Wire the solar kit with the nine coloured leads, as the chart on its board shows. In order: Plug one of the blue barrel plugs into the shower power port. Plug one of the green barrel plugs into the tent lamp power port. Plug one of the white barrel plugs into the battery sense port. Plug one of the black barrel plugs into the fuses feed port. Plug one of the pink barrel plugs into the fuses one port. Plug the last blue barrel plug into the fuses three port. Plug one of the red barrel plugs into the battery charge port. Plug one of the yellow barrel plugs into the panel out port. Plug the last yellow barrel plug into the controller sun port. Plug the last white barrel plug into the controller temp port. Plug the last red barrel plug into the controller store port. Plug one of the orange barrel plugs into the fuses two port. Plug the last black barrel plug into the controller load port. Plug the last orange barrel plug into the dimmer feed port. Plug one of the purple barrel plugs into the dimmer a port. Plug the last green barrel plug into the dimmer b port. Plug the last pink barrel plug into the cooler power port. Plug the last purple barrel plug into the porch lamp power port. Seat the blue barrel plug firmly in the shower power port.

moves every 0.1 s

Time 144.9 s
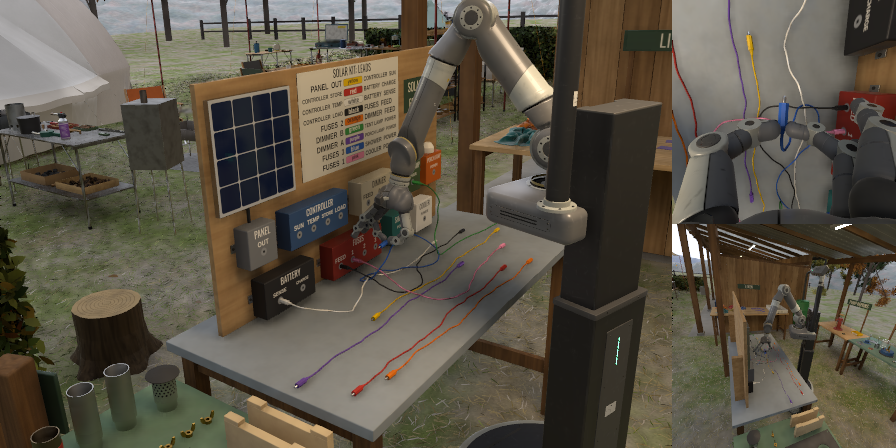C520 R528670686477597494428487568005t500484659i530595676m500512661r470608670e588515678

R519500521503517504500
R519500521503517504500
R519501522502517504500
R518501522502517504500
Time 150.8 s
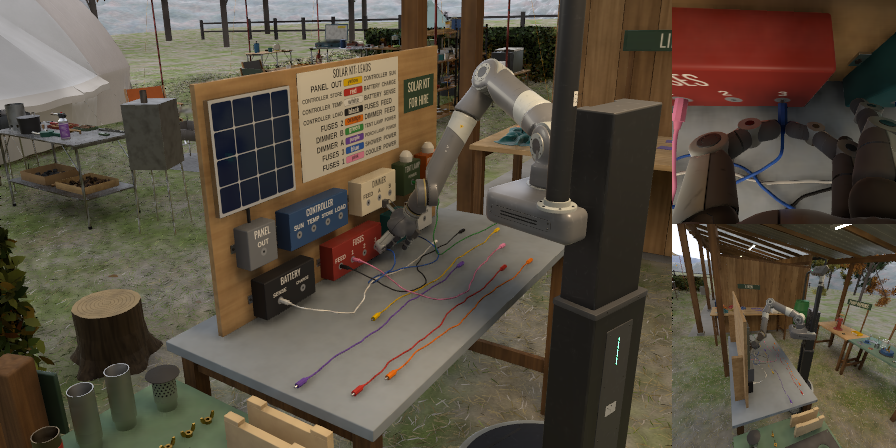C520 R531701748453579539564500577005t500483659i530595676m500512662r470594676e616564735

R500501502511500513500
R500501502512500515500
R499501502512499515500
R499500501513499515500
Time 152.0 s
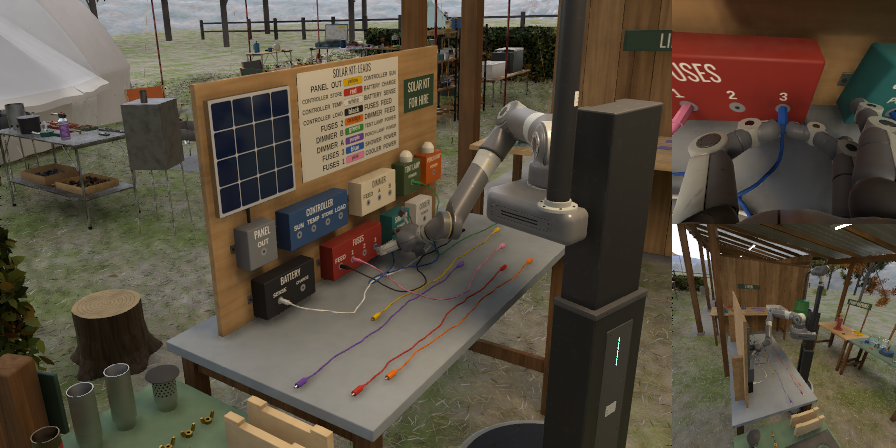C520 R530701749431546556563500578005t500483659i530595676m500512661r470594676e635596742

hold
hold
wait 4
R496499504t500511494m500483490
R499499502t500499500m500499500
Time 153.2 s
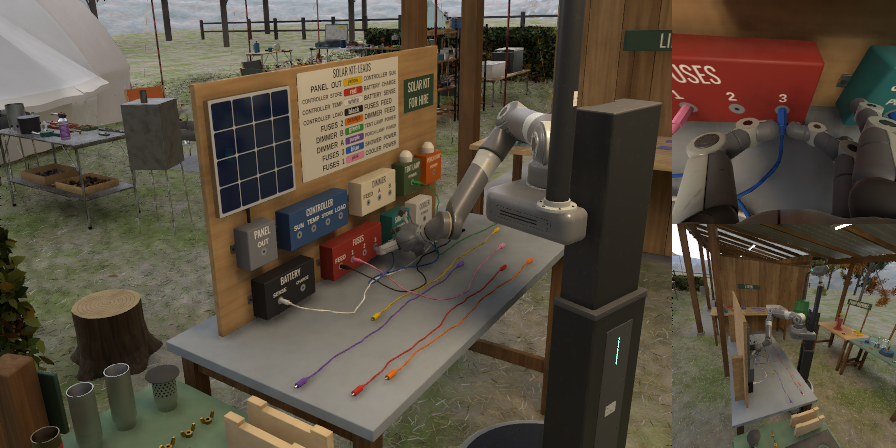C520 R529701749431545556563500578010t500481659i530595676m500514661r470594676e635596742

R502498498t500495499i500517491r500517491
R503496497t500498499i500520488m500505499r500520488
R503492494i500516489r500516489
R503488490499499499500i500514490r500515489
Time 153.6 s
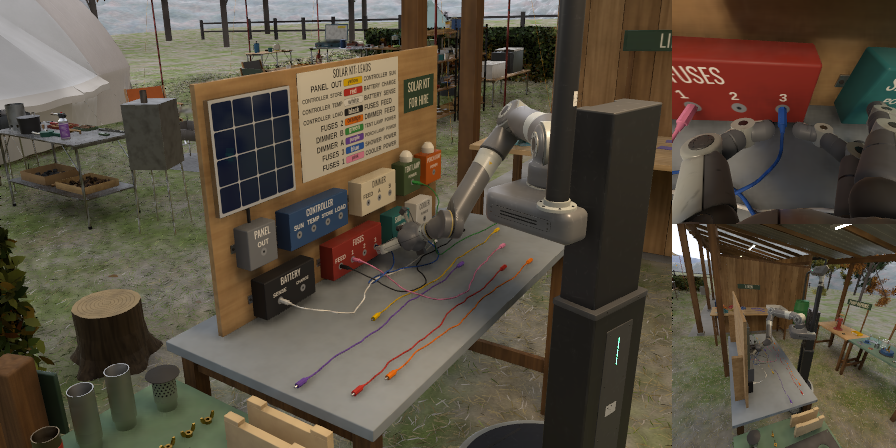C520 R531699748431545556563500578021t500477658i530614666m500521660r470613666e637594742

R502484482499497497500i500510492
R501482474498495495500i500507494r500507494
R499483464497493493500
R497486456497491491500i500502498
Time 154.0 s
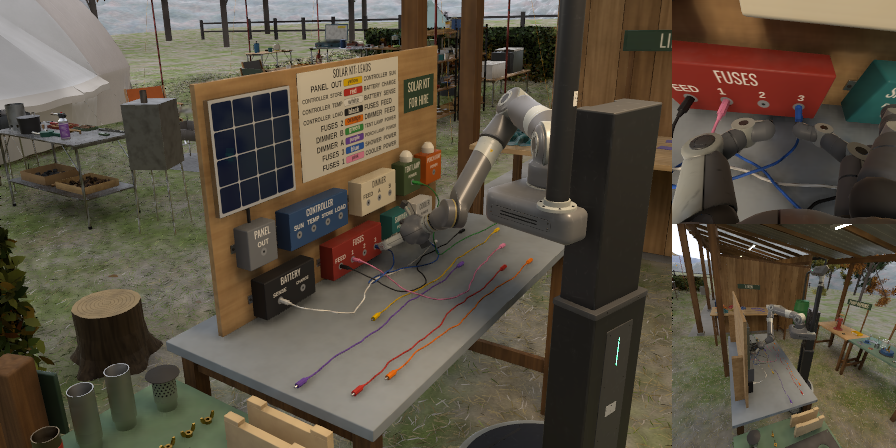C520 R531692736431552550557498582021t500477658i530623658m500521660r470623658e635584742

R494490452497490490500
R492493450496489490500
R491497450495489491500r500501500
R490498450495488491500
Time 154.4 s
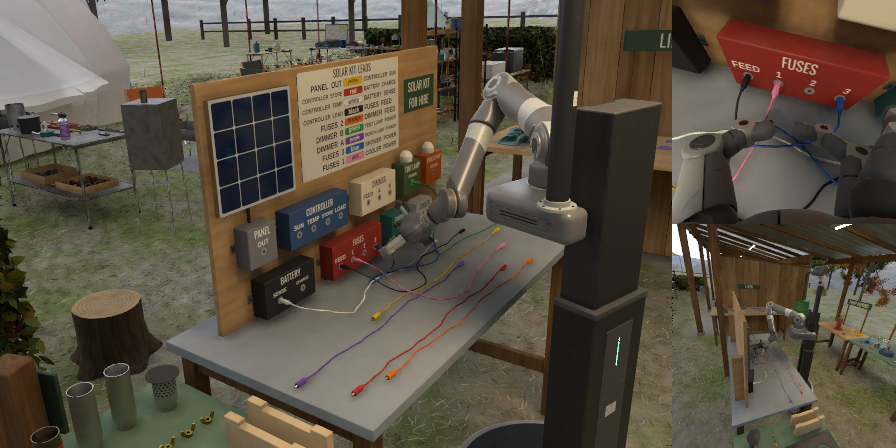C520 R529689714432564535543495590021t500477658i530624657m500521660r470624657e623572739

R490499450496487491500
R490499450496487491500
R490499450496487491500
R490499450496486492500
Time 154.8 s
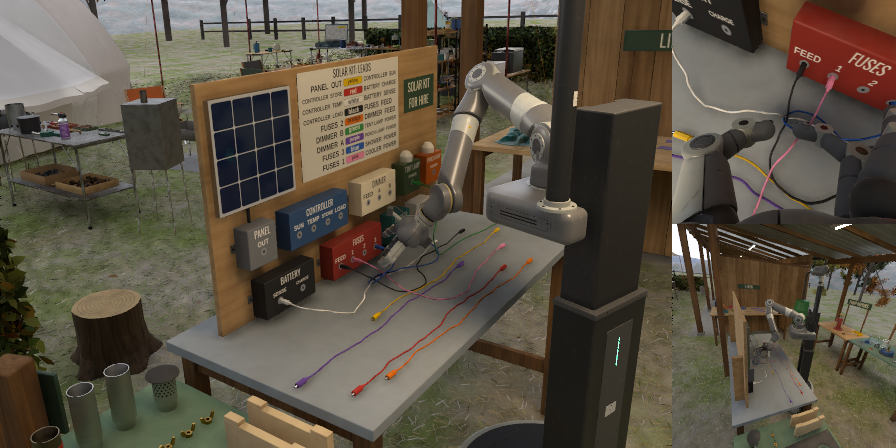C520 R525688691436575519523496597021t500477658i530624657m500521660r470625657e607563733

R490499450496486492500
R490499451496486493500
R490499450496486494500
R490500450497485494500
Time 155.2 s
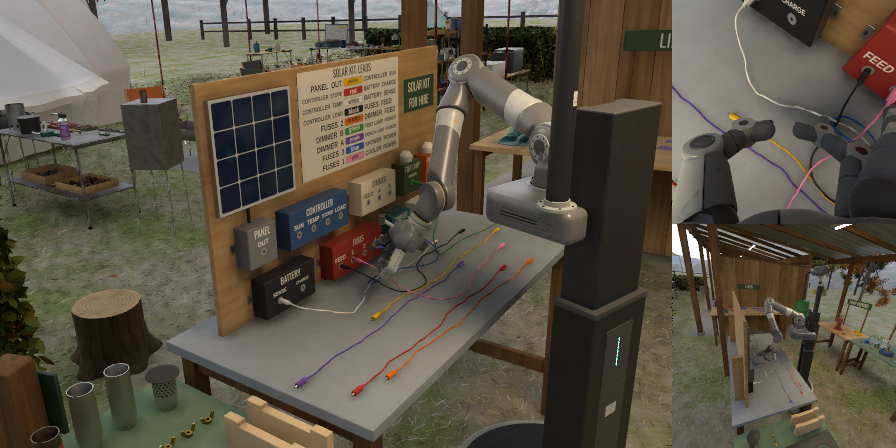C520 R521688668442582501502500600021t500477658i530624657m500521660r470625657e592557724

R490500450497485495500
R490499451497485496500e472494477
R491499451498485496500e472495476
R491500450499485497500e470495472
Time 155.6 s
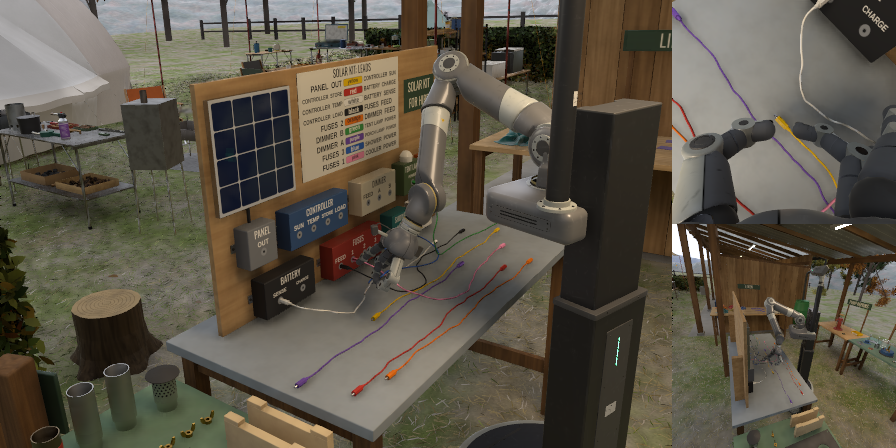C520 R517688646450585486479503598021t500477658i530624657m500521660r470625657e578553713

R490500449500486498500e469495468
R490500450500486498500e471495466
R490499450500486499500e472495464
R491499450501486499500e473495461
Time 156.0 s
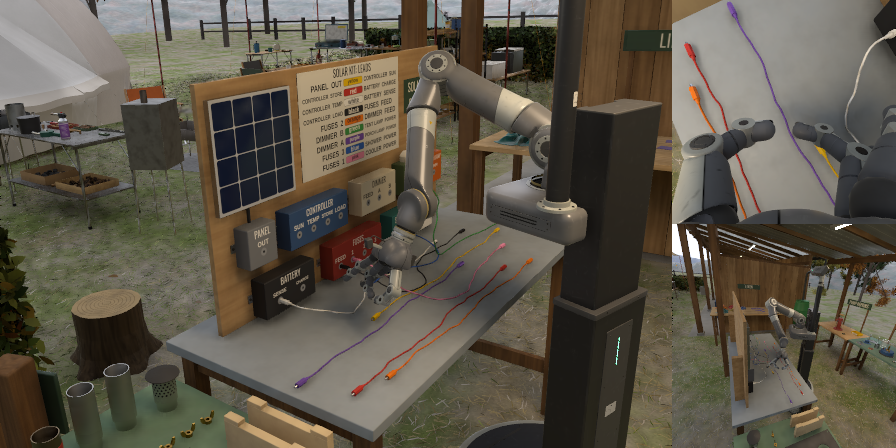C520 R513689623456587476458504591021t500477658i530624657m500521660r470625657e565551697

R491500450502487500500
R490500449503487500500
R490499449503487500500
R490498449503488501500
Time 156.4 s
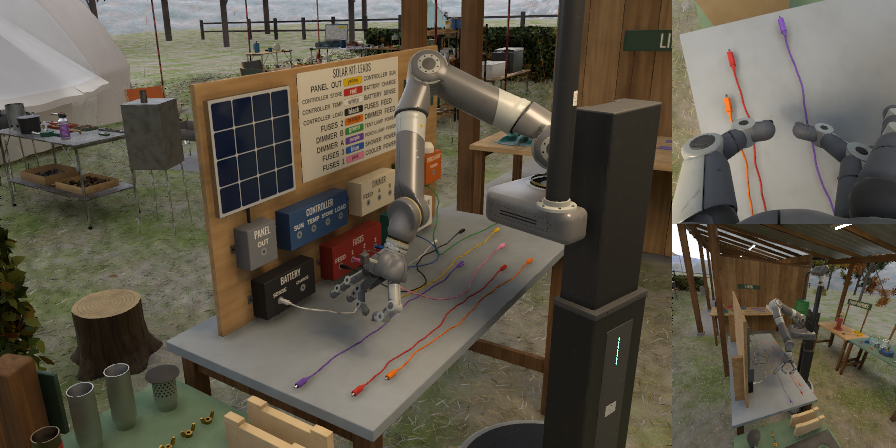C520 R509689599462588471441501580021t500477658i530624657m500521660r470625657e555549676

R491500450504489501500
R491502450505489501500
R491505451505490501500e492500443
R492508454504491502500e494505448
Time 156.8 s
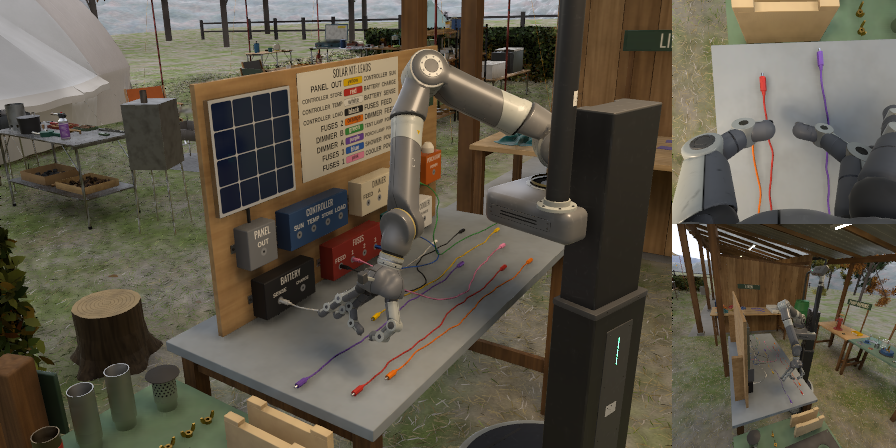C520 R506689580465589471429495570021t500477658i530624657m500521660r470625657e550547650

R494514462504492502500e494510455
R495518471504494501500e494515465
R497521483503496501500e493519480
R499521493
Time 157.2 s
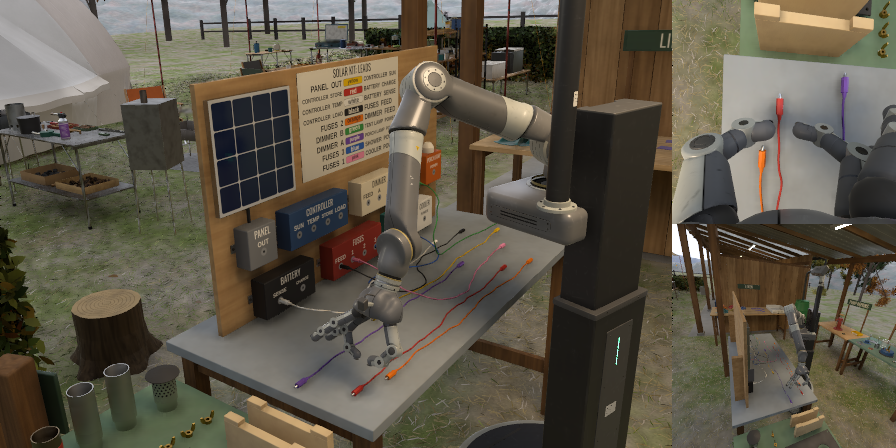C520 R503697564467590472422490562021t500477658i530624657m500521660r470625657e548553634

R499517499500499500500
R499512500
R500506500
hold
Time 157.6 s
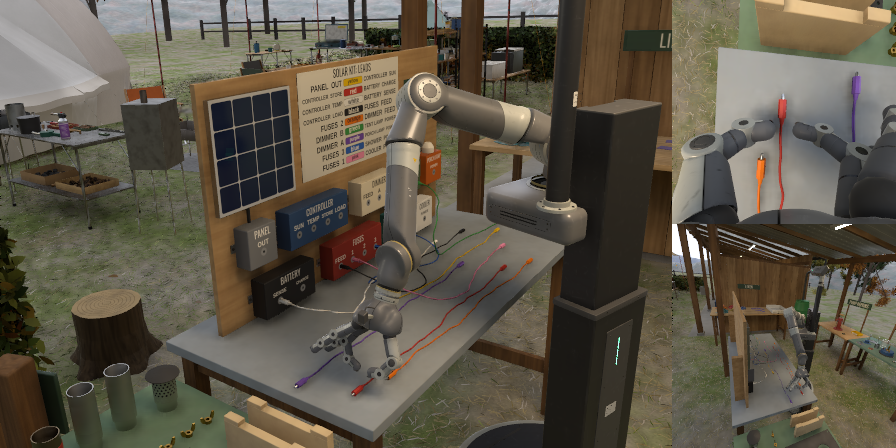C520 R503704563467590472421490560021t500477658i530624657m500521660r470625657e546559633

hold
hold
hold
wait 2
R499503499500506501500t500499500m500501500
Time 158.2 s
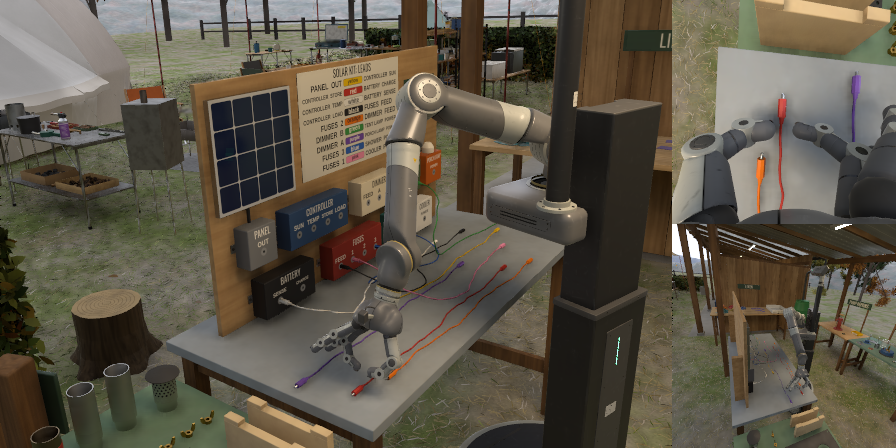C520 R503703563467590472421490561021t500477658i530624657m500521660r470625657e546559634

R498506498500512501500
R498507497500514500500
R498507497500515500500
R498508497500516500500
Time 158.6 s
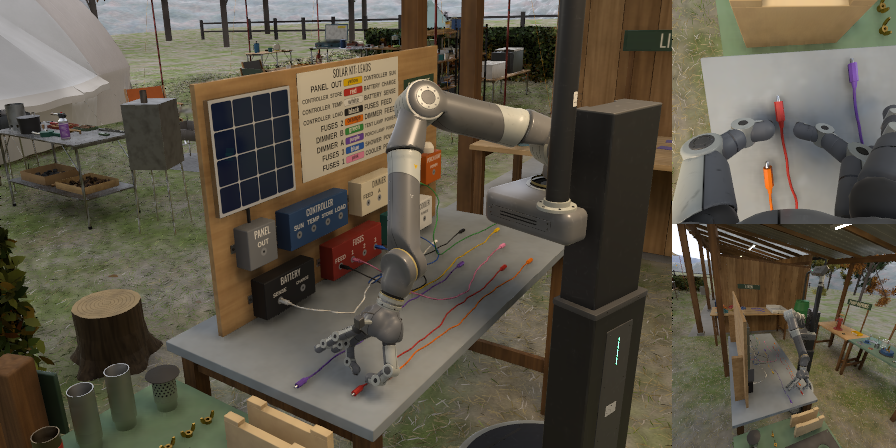C520 R502707562462590480435490575022t500476658i530624657m500522660r470625657e544563631

R498509497500515501500
R499510498500510501500
R499510499500504500500
R499508500500501500500
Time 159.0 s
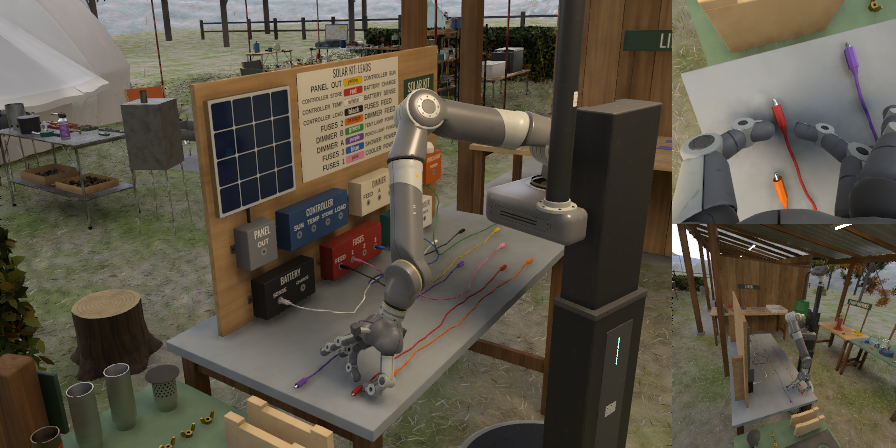C520 R501711561459590486448490585022t500476658i530624657m500522660r470625657e544568627

R500506500
R500503500
hold
Rt500499501
Rt500504501m500496500
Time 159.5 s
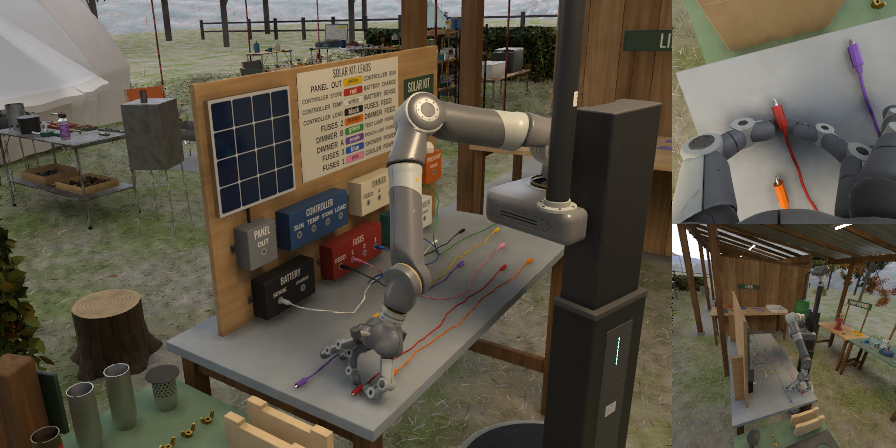C520 R501712561459590485448490585022t500477657i530624657m500522660r470625657e543569626

Rm500495500
Rt500504501m500495500
R500502501t500503500m500495500
Rt500503500m500495500
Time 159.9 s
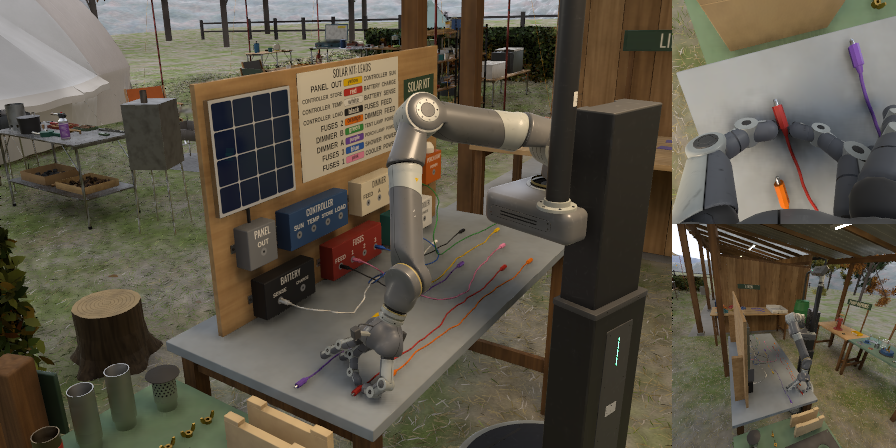C520 R501712561459590485448490585013t500481657i530624657m500517660r470625657e543569626

Rm500495500
Rt500503501m500495500
Rt500500499m500497498
Rt500505497i500496504m500489494r500497503
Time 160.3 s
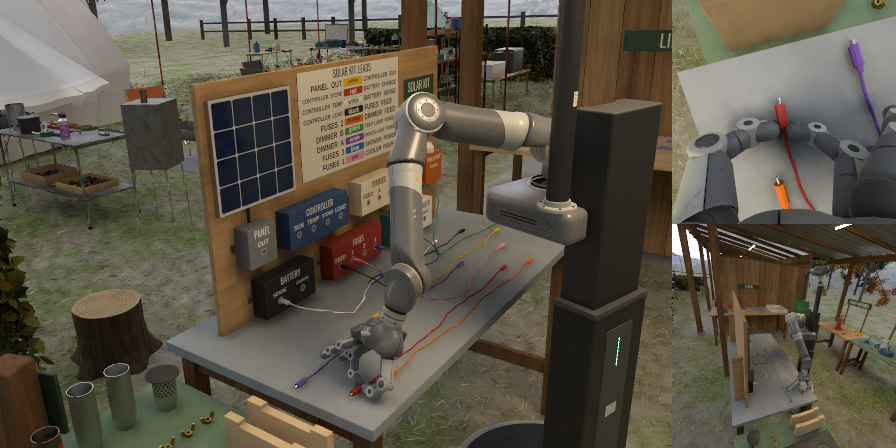C520 R501712561459590485448490585007t500482658i530624657m500513660r470625657e543569626

Rt500510494i500493506m500483489r500493506
Ri500493506r500492506
Rt500513494i500492506m500481489r500492506
Rt500513493i500492506r500492506
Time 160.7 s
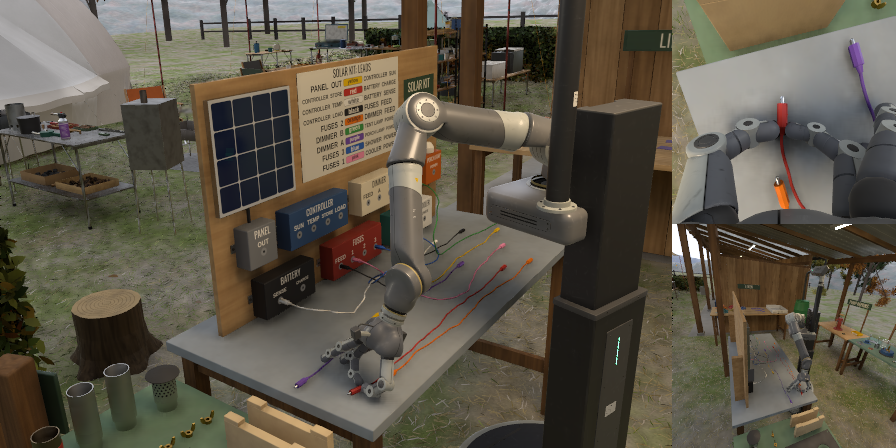C520 R501712561459590485448490585006t500482657i530618662m500512659r470618663e543569626

R500502501t500514492i500492506m500480488r500492506
Ri500492505r500492505
Ri500492505r500492505
Ri500492505r500492505
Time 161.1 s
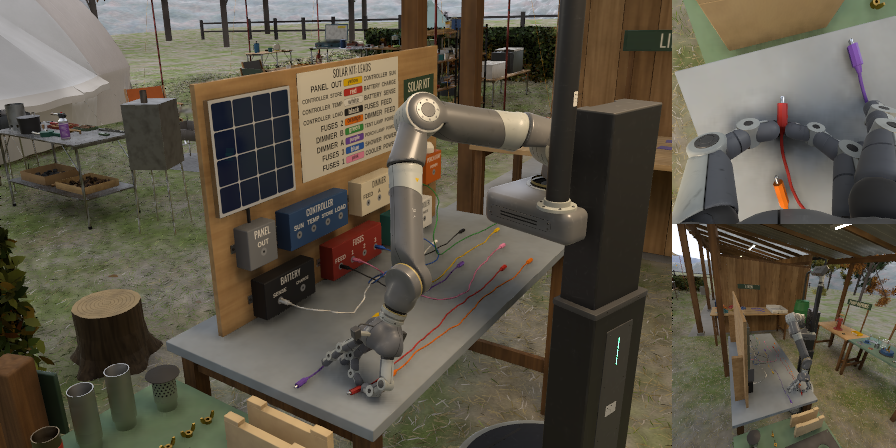C520 R501712561458590486448489585006t500482658i530607670m500512660r470614665e543569626

R500502500i500492505r500492505
Ri500492504
hold
Rr500492505
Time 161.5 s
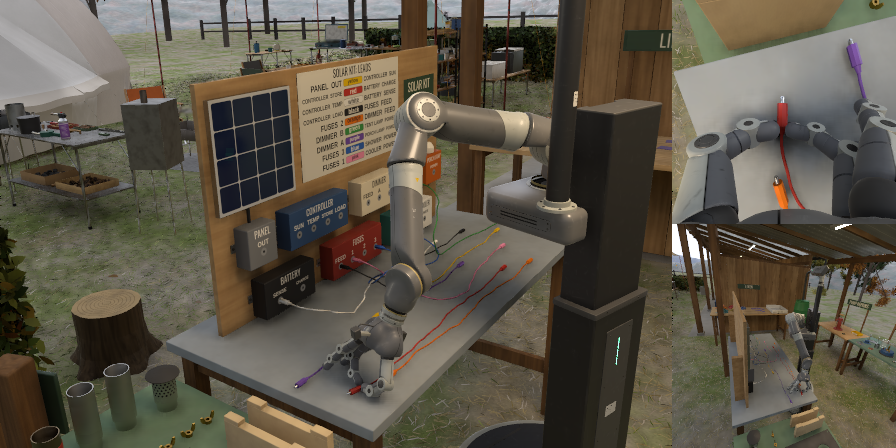C520 R501712561458590487448488585006t500482658i530597675m500512660r470613666e544569626

Ri500496501
hold
R500501500
R500495500
R501488500
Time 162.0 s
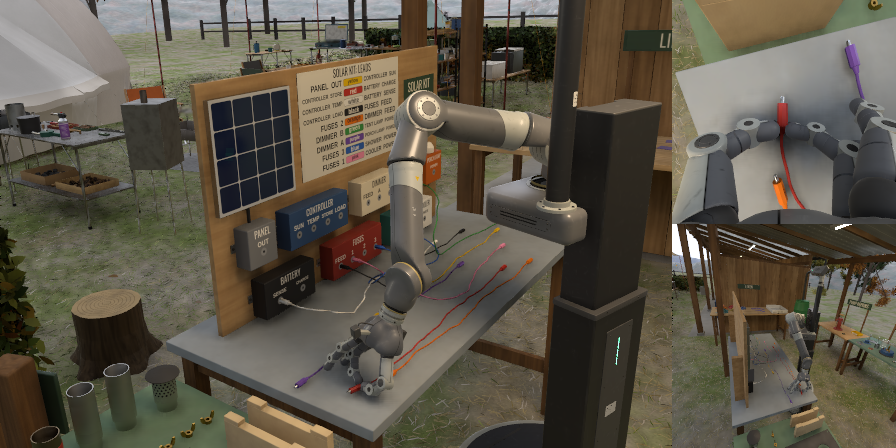C520 R501711561458590486448489585006t500483658i530594676m500512660r470608669e544568626

R501478500499502500500m500480488r500492505e504483506
R500470504499505500500t500511493i500499501m500485491r500492505
R499464513499508500500t500509495m500488494r500492504
R498463524499511501500t500510494m500486492r500492504
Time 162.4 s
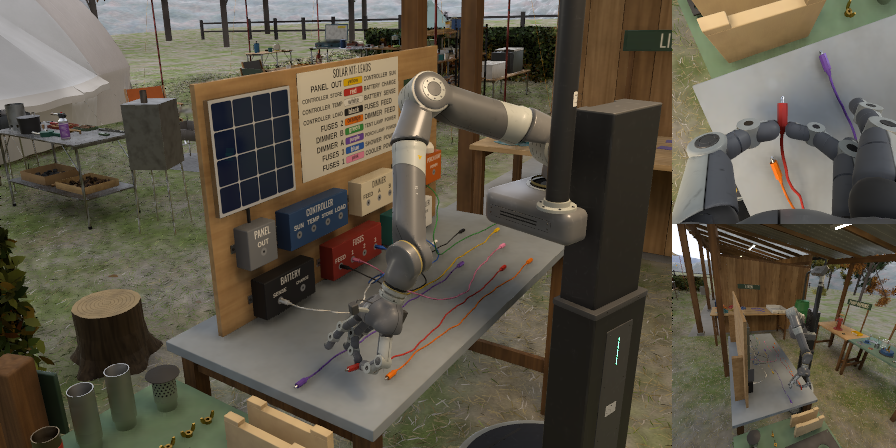C520 R501697565457589489456490589006t500483658i530593677m500512660r470599674e547557629

R497471536499513501500t500511493i500501500m500484491
R496482546499514501500t500513492m500482489
R495493551499516501500t500514491m500480487e504488525
R495499551499517501500m500480488e501494525
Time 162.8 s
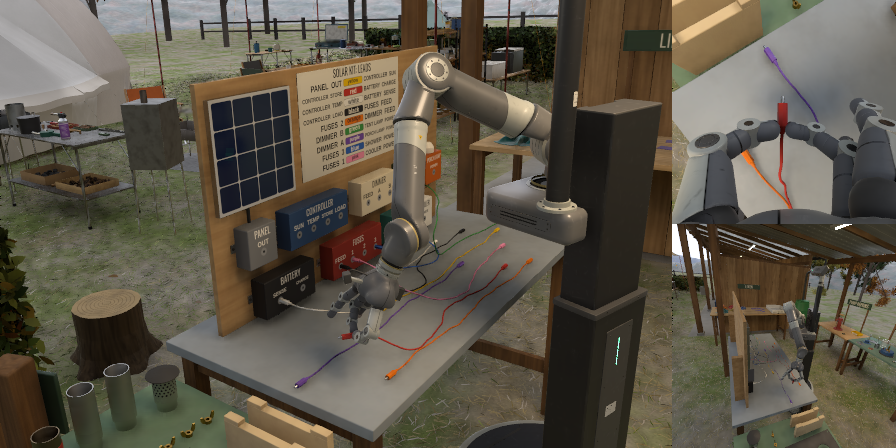C520 R499690583454589496475491596006t500483658i530595676m500512660r470595676e550547638

R496503551499517501500t500515491m500479487
R496504551499517501500
R496504551499517501500
R495504552499518502500
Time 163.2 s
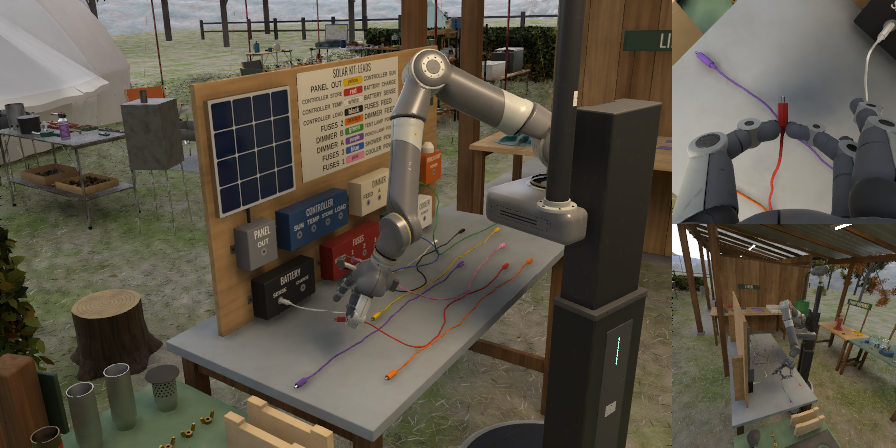C520 R496692609453588508505493600005t500483658i530595676m500512660r470595676e551546648

R495504551499518502500
R495504551499518502500e501502522
R494504551499517502500
R494505551499517501500
